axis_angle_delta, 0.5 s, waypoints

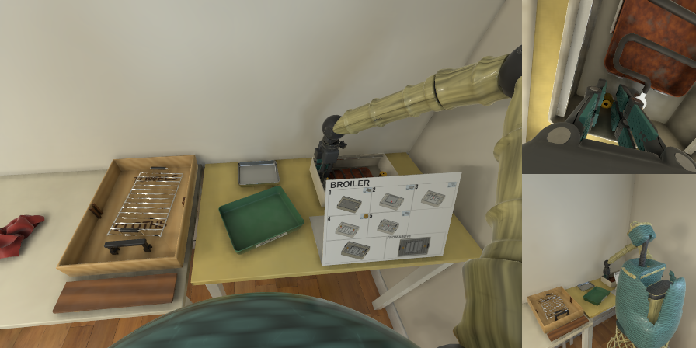R 780 -314 57, 0 0 -100, -100 -9 0, 19. Base. Head -4 47. Camera 130 -6 764, 68 -5 -73, -7 -100 0

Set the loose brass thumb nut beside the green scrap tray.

position: 0.0 0.0 -1.0; rotation: -0.01 -0.82 -0.58 0.2
head: 0.0 0.1
